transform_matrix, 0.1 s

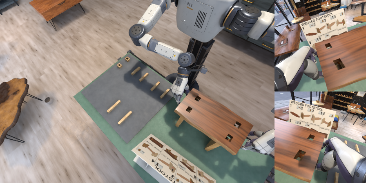R 474 232 199, -1 43 -90, 100 3 0, 38, tips 14 11 124, 15 83 125, 6 44 74, -10 40 66, -22 39 59. L 458 553 202, 3 -40 -92, -100 -7 0, 34, tips 9 -15 124, 12 -85 125, 6 -43 73, -10 -41 65, -22 -40 58. Base. Camera 838 333 946, -26 -39 -88, -71 70 -10
right matrix: -0.026 1.000 -0.015 0.474 0.904 0.030 0.427 0.232 0.427 -0.002 -0.904 0.199; gripper: 0.038; thumb: 0.014 0.011 0.124; index: 0.015 0.083 0.125; middle: 0.006 0.044 0.074; ring: -0.010 0.040 0.066; little: -0.022 0.039 0.059
left matrix: 0.065 -0.997 0.033 0.458 -0.915 -0.073 -0.396 0.553 0.397 -0.004 -0.918 0.202; gripper: 0.034; thumb: 0.009 -0.015 0.124; index: 0.012 -0.085 0.125; middle: 0.006 -0.043 0.073; ring: -0.010 -0.041 0.065; little: -0.022 -0.040 0.058
base: 0.000 0.000 0.000

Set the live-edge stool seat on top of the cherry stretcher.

right matrix: -0.030 0.999 -0.016 0.469 0.899 0.034 0.437 0.238 0.437 -0.001 -0.899 0.203; gripper: 0.023; thumb: 0.031 0.015 0.124; index: 0.019 0.082 0.126; middle: 0.007 0.044 0.074; little: -0.021 0.039 0.059
left matrix: 0.034 -0.999 0.020 0.458 -0.916 -0.039 -0.400 0.538 0.400 -0.005 -0.916 0.202; gripper: 0.035; thumb: 0.015 -0.012 0.124; index: 0.015 -0.081 0.125; little: -0.021 -0.040 0.057
